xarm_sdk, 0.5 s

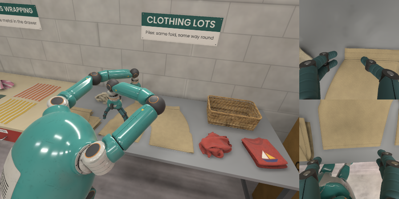R 352 67 149, 0 0 -100, 57 -82 0, 126, tips 0 -75 146, 12 74 147, -12 74 147. L 713 316 72, 17 12 -98, 57 -82 0, 55, tips 0 36 145, 12 -35 146, -12 -35 146. Base. Camera -94 -695 828, 59 62 -52, 74 -67 4
right.set_servo_cartesian([351.7, 67.4, 149.3, 179.9, 0.3, 34.6])
right.set_gripper_position(850)
right.move_thumb(0.0, -74.9, 145.6)
right.move_index(11.5, 73.6, 146.7)
right.move_middle(-11.5, 73.6, 146.7)
left.set_servo_cartesian([713.3, 316.3, 71.9, -179.8, -12.1, 34.4])
left.set_gripper_position(368)
left.move_thumb(0.0, 36.2, 145.3)
left.move_index(11.5, -35.5, 146.3)
left.move_middle(-11.5, -35.5, 146.3)
base.move(0.0, 0.0, 0.0)

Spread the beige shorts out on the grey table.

right.set_servo_cartesian([345.8, 78.5, 138.7, 179.9, 0.4, 34.6])
right.set_gripper_position(794)
right.move_thumb(0.0, -63.9, 145.6)
right.move_index(11.5, 62.6, 146.7)
right.move_middle(-11.5, 62.6, 146.7)
left.set_servo_cartesian([713.1, 316.0, 71.1, -179.8, -12.1, 34.4])
left.set_gripper_position(369)
left.move_thumb(0.0, 36.5, 145.4)
left.move_index(11.5, -35.6, 146.3)
left.move_middle(-11.5, -35.6, 146.2)
base.move(-0.1, 0.2, 0.0)
